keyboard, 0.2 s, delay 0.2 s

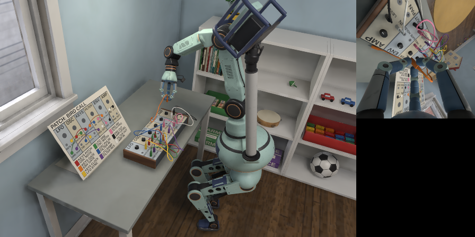R -1 852 1389, -6 84 -55, -3 -55 -84, 12, tips 0 -19 147, 12 3 147, -11 2 146. Base. Camera 1787, 4 58 81, 100 -7 0

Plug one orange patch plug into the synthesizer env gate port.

> f32 s11 k2 q1 x12
